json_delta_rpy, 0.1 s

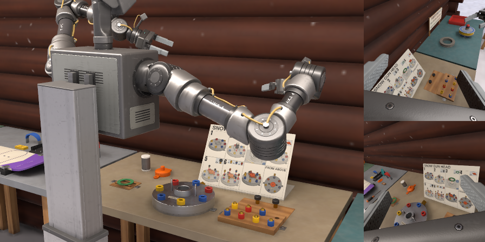R 433 -472 535, 60 76 -23, 76 -64 -14, 110. L 412 21 662, 53 -77 -35, -85 -47 -25, 110. Base. Camera -961 -1136 788, 76 60 -23, 62 -79 -1

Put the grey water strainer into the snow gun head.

{"left": {"position": {"x": 6.4, "y": 5.1, "z": -9.9}, "rotation": {"roll": 0.3, "pitch": 1.0, "yaw": 1.0}}}
